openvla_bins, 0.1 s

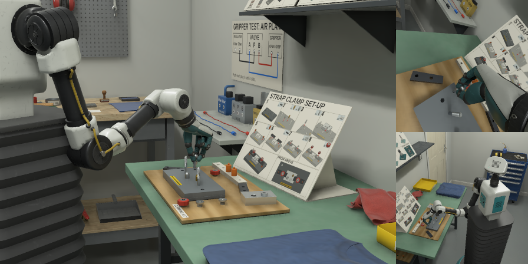R -8 82 1685, 0 98 19, 67 -14 73, 0, tips 16 39 123, 23 54 125, 6 55 124, -10 43 56, -22 42 51. Base. Camera 481, 0 -98 -19

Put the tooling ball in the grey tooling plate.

128 131 128 128 128 128 0 128 128 128 128 128 128 128 128 128 128 128 128 128 128 128 128 128 128
